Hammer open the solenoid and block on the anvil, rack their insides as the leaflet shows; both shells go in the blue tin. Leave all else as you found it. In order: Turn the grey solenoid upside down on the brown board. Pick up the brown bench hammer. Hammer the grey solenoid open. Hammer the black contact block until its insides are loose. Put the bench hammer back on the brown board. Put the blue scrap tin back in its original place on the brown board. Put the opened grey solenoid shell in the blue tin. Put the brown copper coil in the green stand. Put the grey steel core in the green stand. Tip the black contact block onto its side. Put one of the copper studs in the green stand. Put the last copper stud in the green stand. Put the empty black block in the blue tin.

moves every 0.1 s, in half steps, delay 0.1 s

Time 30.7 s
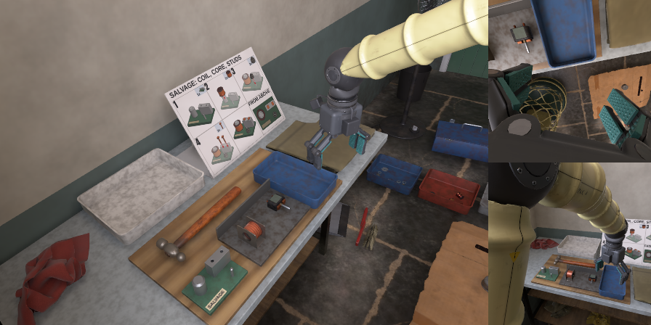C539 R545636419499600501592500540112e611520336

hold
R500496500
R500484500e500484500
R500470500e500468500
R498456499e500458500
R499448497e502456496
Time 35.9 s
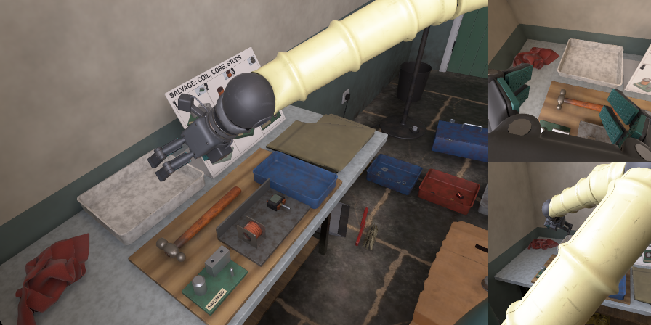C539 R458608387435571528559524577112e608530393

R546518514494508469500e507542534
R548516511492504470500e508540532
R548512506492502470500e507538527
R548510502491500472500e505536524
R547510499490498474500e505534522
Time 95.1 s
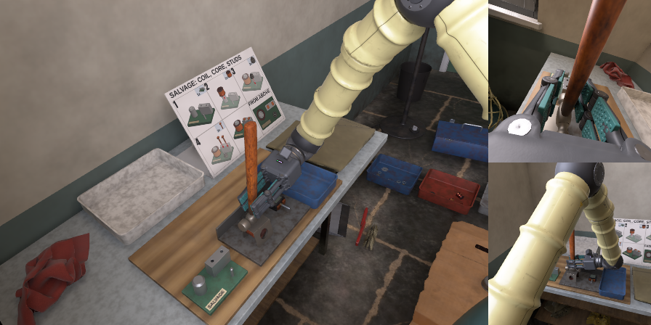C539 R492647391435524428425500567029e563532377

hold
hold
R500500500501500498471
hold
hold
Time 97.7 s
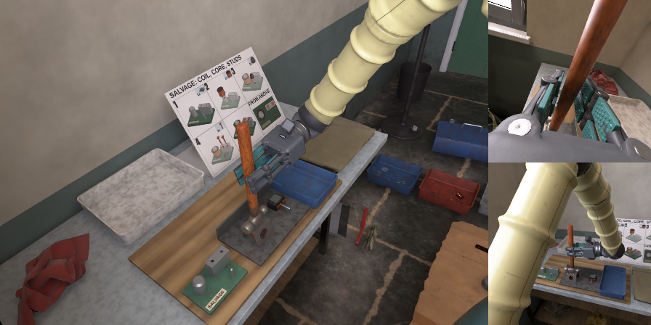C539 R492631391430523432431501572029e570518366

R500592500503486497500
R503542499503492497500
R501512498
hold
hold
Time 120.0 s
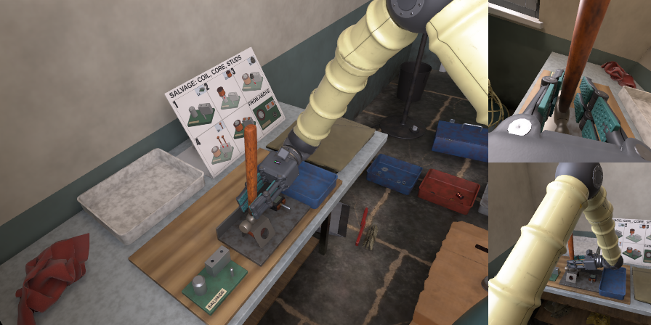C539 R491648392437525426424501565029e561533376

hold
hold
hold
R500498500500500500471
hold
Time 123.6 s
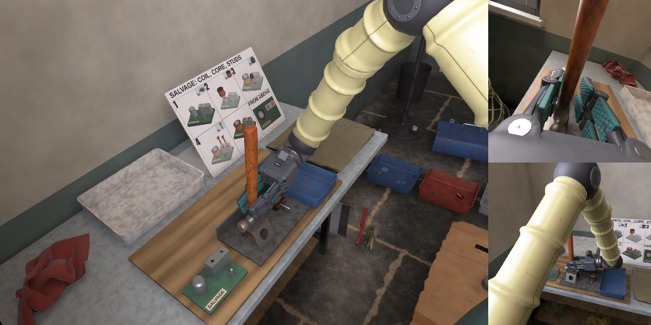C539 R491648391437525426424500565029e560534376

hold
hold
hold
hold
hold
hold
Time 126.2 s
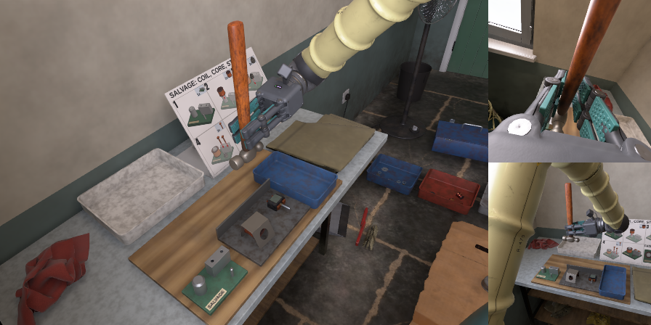C539 R491603392434523428427500568029e573510356

R501686492503498497500
R501632492506498496500
R500588496
R501538498
hold
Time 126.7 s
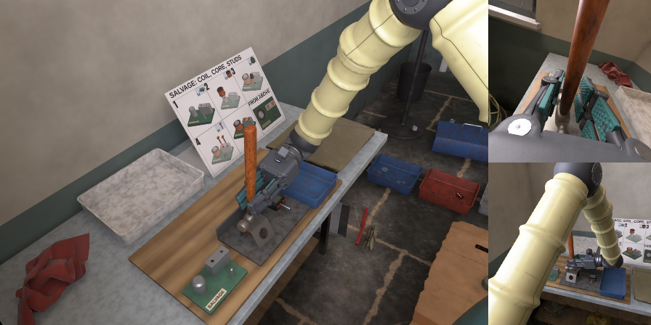C539 R491647392435524428426500567029e561532376

R500498500
hold
hold
R500498500500500500471
hold
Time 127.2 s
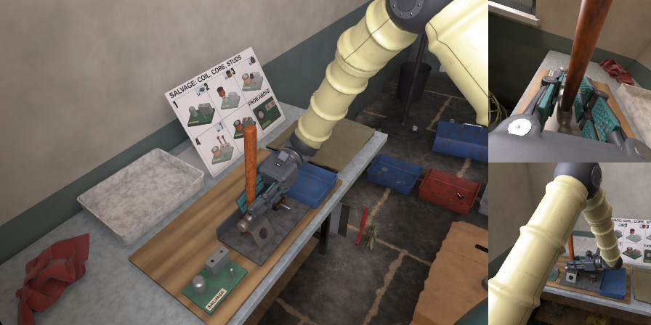C539 R491649392435525428426500567029e560533376

hold
hold
hold
hold
R500460500
R500410500500502500500
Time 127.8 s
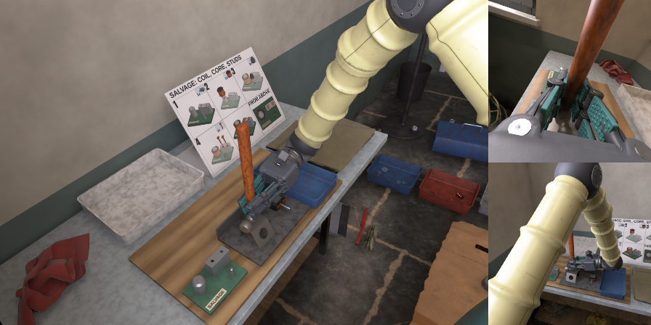C539 R491648392435525428426500567017e561533376

R500352500500508500500
R498314499499514502500
R497298503498516504500
R497306503497516503500
R499344502497514503500
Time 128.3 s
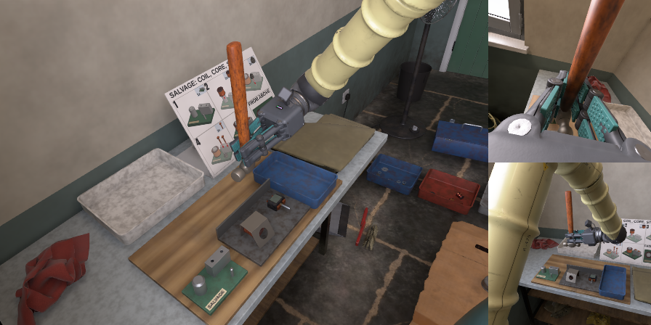C539 R490603392427524436434500575017e573509355

R499392502498510504500
R498446504498504504500
hold
hold
R499498497
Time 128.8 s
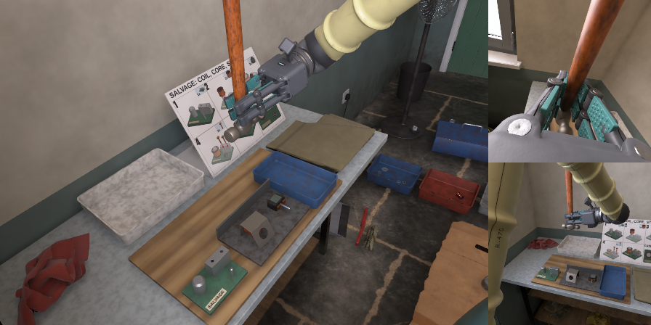C539 R490583393423523440438500579017e581499342

R499514497500500500514
R501592498500500500511
R500676500500498500500
R498716504500496500500
R500708500501488498500
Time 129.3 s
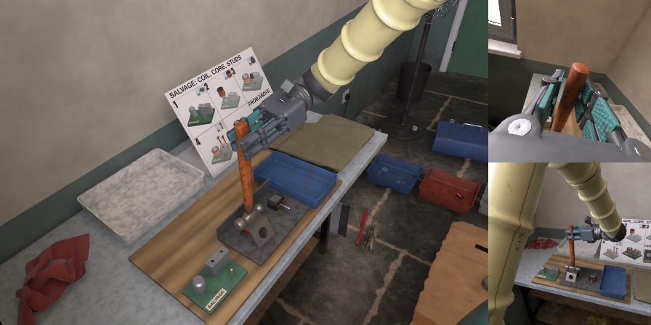C539 R490609393424522439437500578029e576506352

R503688493502480496500
R503642493504478495500
R502592496504480495500
R502542496503488497500
R501514498
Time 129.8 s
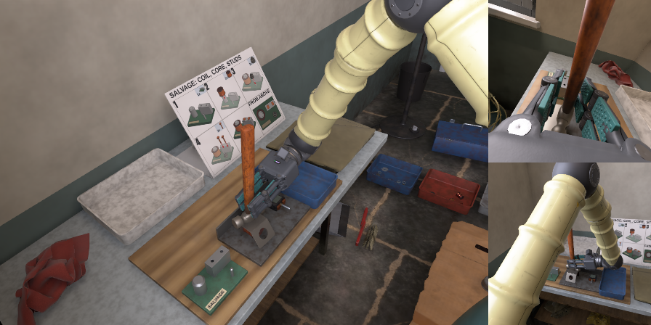C539 R490648392436525427425500566029e560532375

hold
hold
R501502498499500497471
hold
hold
hold
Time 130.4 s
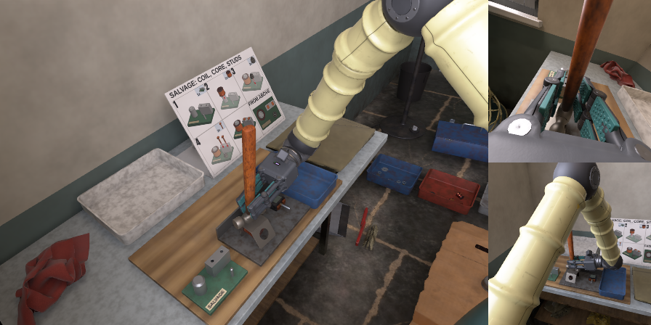C539 R491648392436524427424500565018e559534376

hold
hold
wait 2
R500462500
R500412500
R501350498500494500500e541416437
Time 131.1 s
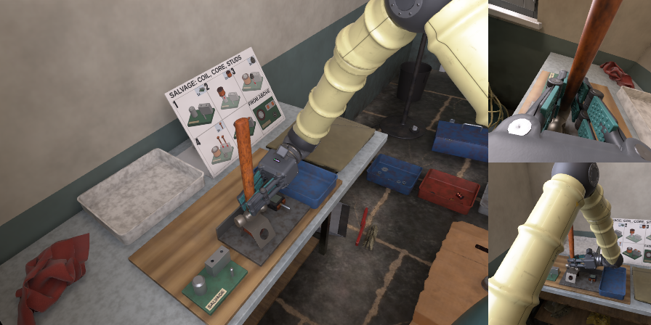C539 R491643392437525427425501566017e560532374

R503310499499490502500e554408428
R503294503499488502500e558412425
R504302502497488503500e562428440
R502342501497490503500e578452478
R501388503498492504500e567470497
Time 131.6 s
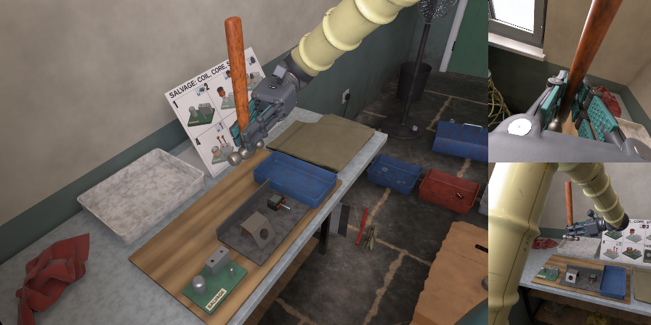C539 R491593392444525421419501558017e573509355

R503442503
hold
hold
hold
R501606503500502500515
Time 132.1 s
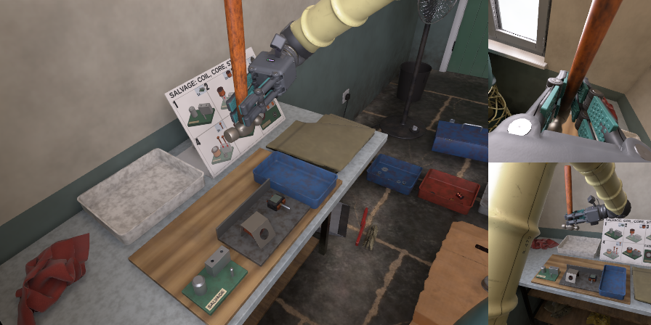C539 R491583392445524420417500556017e581505355

R500712500500502500511
R496750500498506499500e438600599
R497718501501512498500e451596585
R502672495503516497500
R501620494503516497500
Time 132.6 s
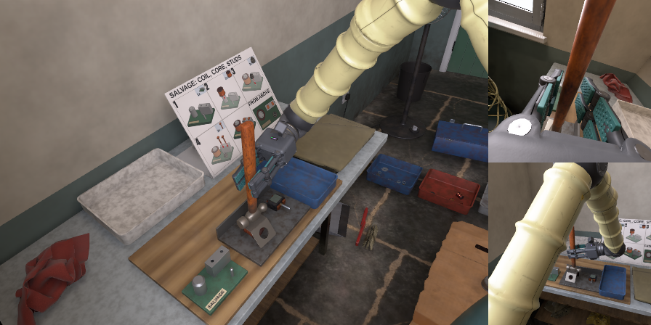C539 R491635392441523423421501561031e569525374

R496574498503514497500
R498532499
hold
hold
hold
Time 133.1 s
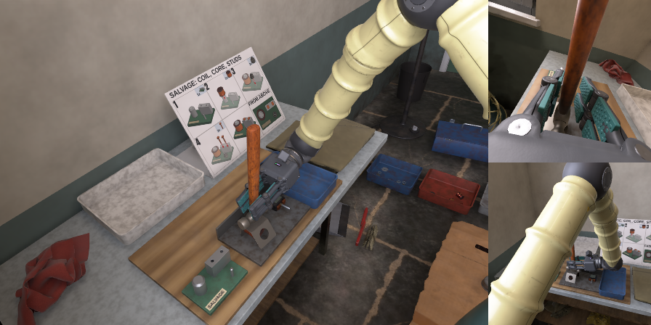C539 R491649392435525428426500567029e566533380

R500500500501500498471
hold
hold
hold
hold
hold
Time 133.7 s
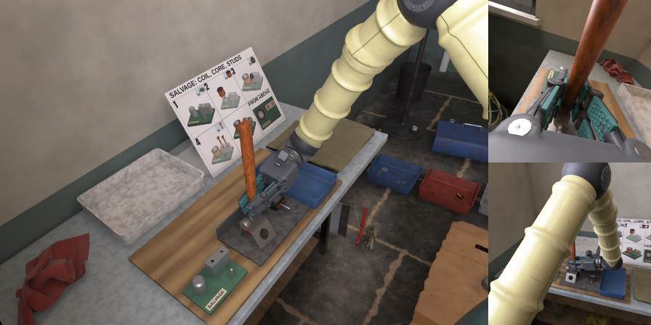C539 R491648392435525428426501567017e565533379

R500458500500502500500
R498410499
R497352497502504501500
R495314496499506502500e561396413
R496298498498508504500
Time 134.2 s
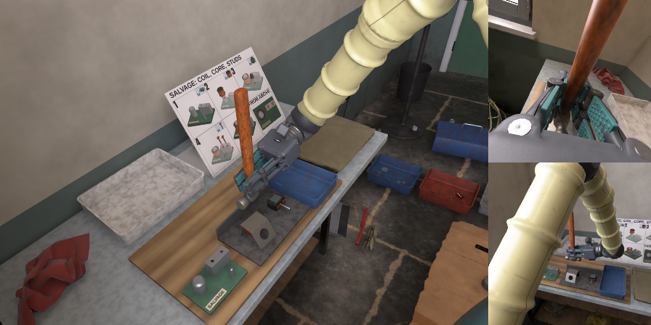C539 R490625392433526430428500569017e570521370

R496304498498508504500
R496344498498506504500
R495392498497504501500
R497446501497504501500
hold
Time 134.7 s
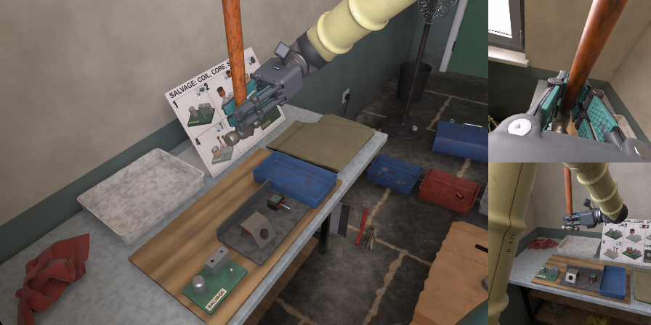C539 R489585391429525434432501573017e584501348

hold
hold
R500596500500498500514
R500690500500498500512
R498732504498498499500
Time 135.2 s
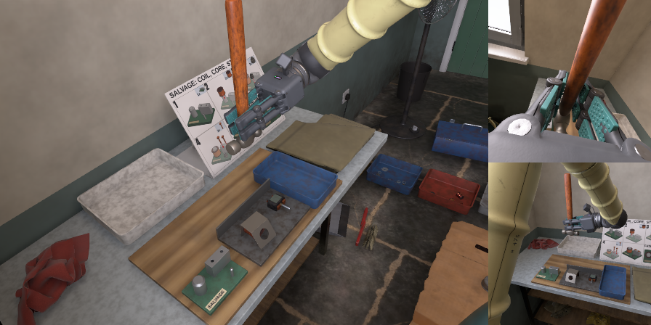C539 R490597390429524434432500573027e583502350

R503712503501494498500e440604609
R508682497503492499500
R507636499503492497500
R504590502503494497500
R502540501503496497500
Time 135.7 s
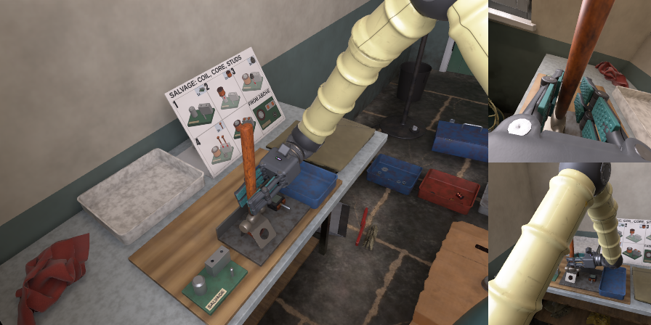C539 R490645392433524430428501569029e568529377

R501510498
hold
hold
R500500500500500500470
hold
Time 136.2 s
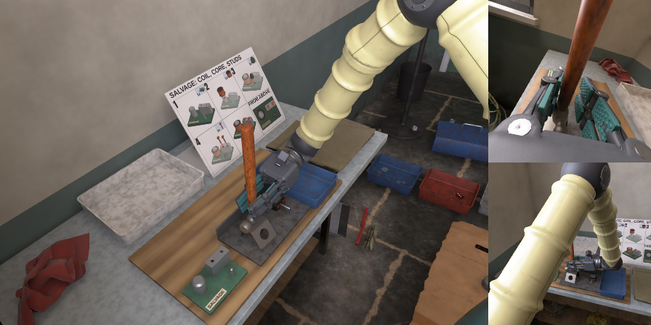C539 R491648392434525429427501568029e565532379

hold
hold
hold
hold
R498460499
R497410501500502500500
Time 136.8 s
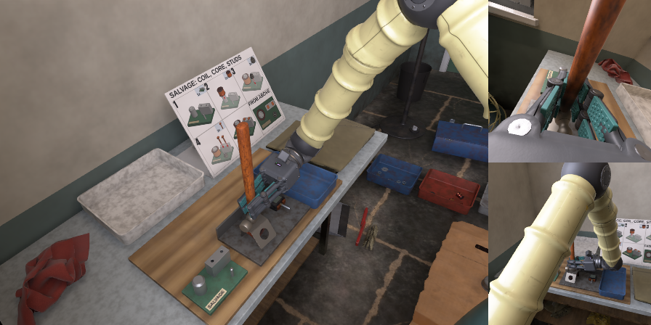C539 R491648392434525429427501568017e565532379

R500352500500508500500
R499312497499512502500
R498298499498514504500e573396401
R498304499498514505500e575412407
R500346500498510504500e558438425
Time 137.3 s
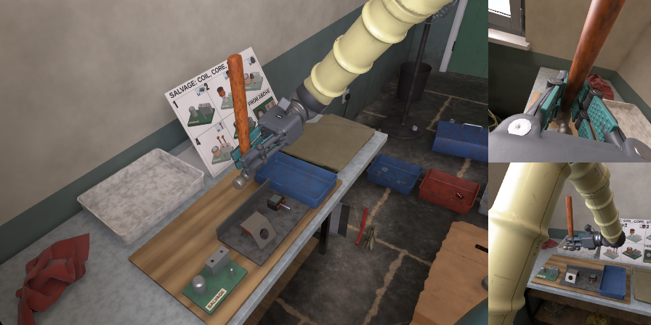C539 R490608392428525435433501574017e578509358

R497392501497508503500
R497446501
R499484502
hold
hold
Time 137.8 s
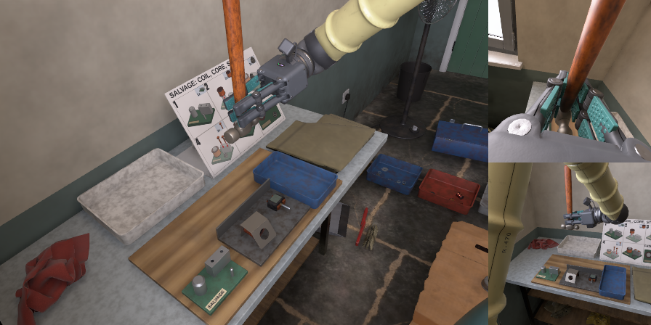C539 R490583392424523439438501578017e587499346

R501592498502500501515
R501684498502498501511
R498722504498496499500
R501710503499490497500
R505688494503482497500
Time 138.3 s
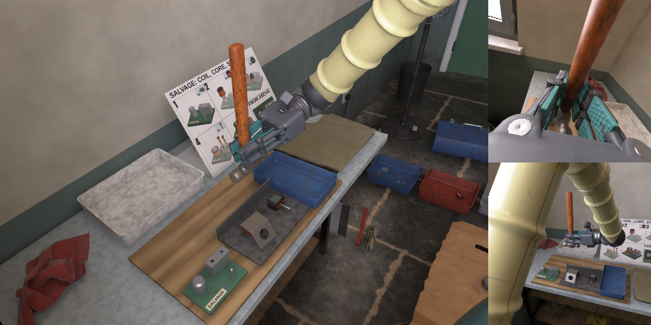C539 R490615392425522438437500577024e578511362

R502640495504480495500
R502594496502484495500
R502544496503490497500
R502512496
hold
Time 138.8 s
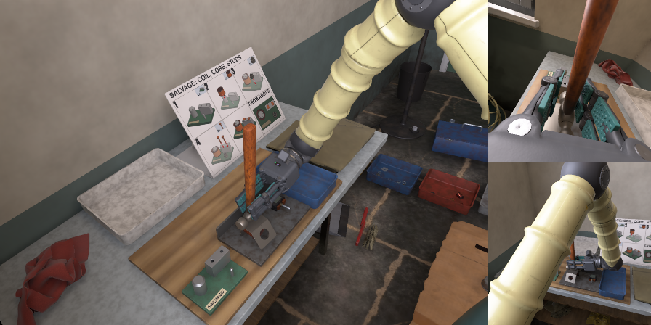C539 R490648391435524428426500567029e565533379

hold
R500502500499500497471
hold
hold
hold
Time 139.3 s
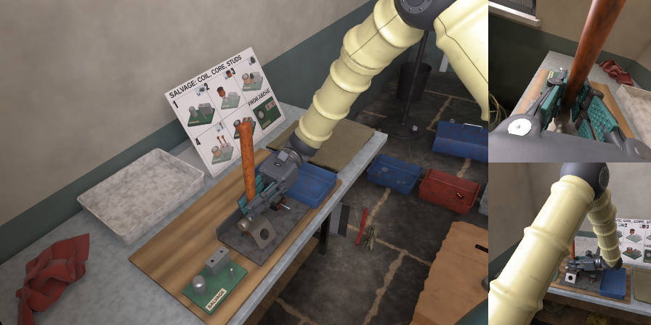C539 R490648391435525428426500567018e564533379

hold
hold
R500460500
R500412500501502498500
R501350498502504501500
R500310496499506502500e563394414
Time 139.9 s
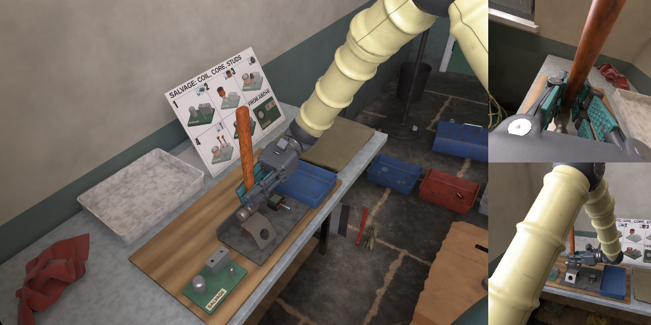C539 R490636392435526429427500568017e566527374

R498296499499508502500e570398404
R497302501499508502500e565414404
R498344499497506501500
R499392497497504501500
R497446501
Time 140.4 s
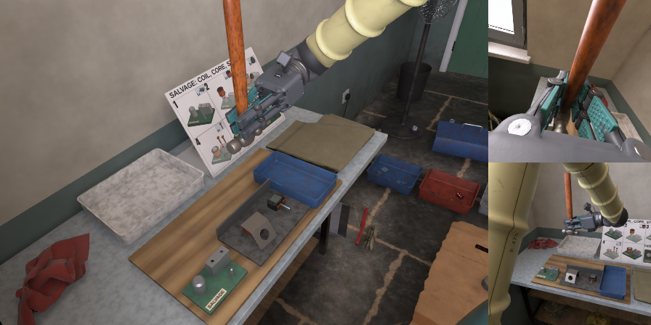C539 R490590391430526433431500572017e582502349

hold
R500500500499500502500
R500500500
R500514500500500500514
R500596500500500500511
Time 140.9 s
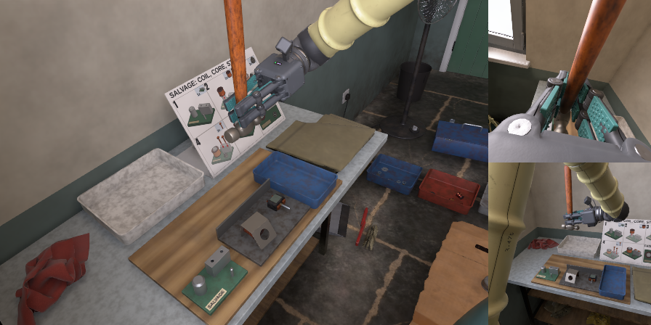C539 R490583391429525434432500573017e584500346

R500682500
R499722502500498500500
R502710501501496498500
R503686497501492498500
R503636499503492499500
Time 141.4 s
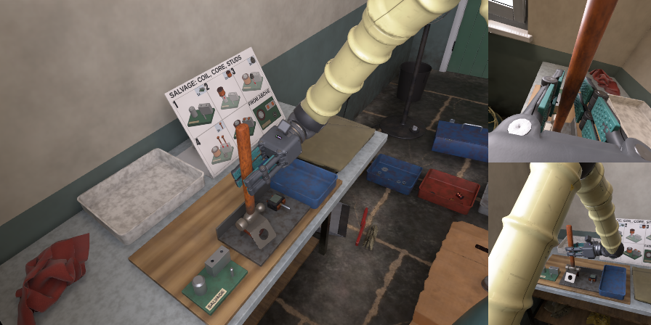C539 R490632391431524432430501571028e571519368

R504586502503494499500e477554542
R503538499e492524518
R501510498e497504503
Re497496497
R500500500501500498500
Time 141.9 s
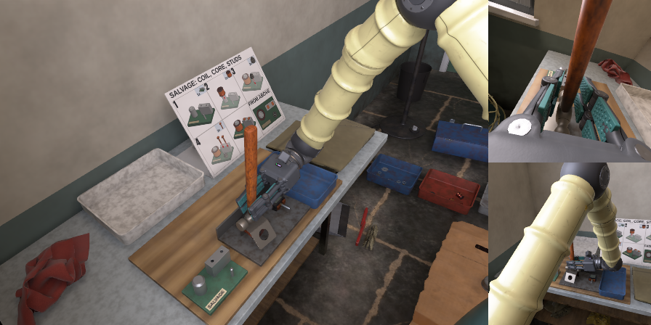C539 R491649391434525429427500568028e565533379

R500500500501500498471
R500498500
hold
hold
hold
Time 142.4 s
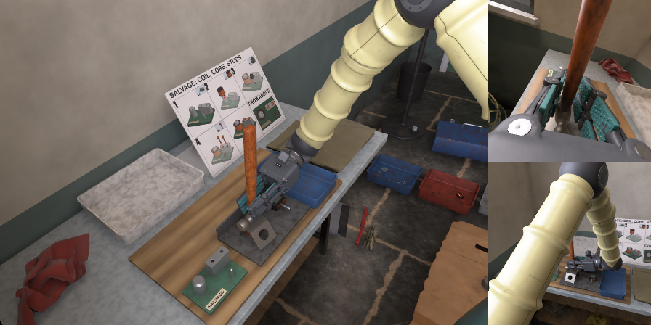C539 R491649391434526429427500568024e564532378

hold
R500458500
R500412500500502500500
R498356499500508500500
R498318499500512500500
